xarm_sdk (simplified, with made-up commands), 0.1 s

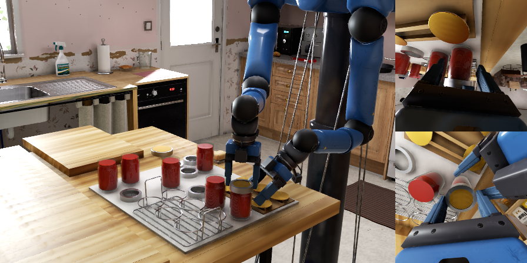R 556 154 118, 0 0 -100, -57 82 0, 69. L 521 168 74, 68 -28 -68, 38 93 0, 76. Base. Camera 1476 1027 669, -62 -72 -30, -76 65 1
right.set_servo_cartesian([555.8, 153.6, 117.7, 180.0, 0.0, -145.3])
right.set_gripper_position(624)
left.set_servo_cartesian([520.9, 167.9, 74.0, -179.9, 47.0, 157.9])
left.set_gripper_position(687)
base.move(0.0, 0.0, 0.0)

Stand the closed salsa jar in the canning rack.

right.set_servo_cartesian([556.1, 153.7, 115.5, 180.0, 0.0, -172.3])
right.set_gripper_position(545)
left.set_servo_cartesian([542.9, 158.8, 65.6, -179.9, 47.0, 157.8])
base.move(0.2, 0.1, 0.0)
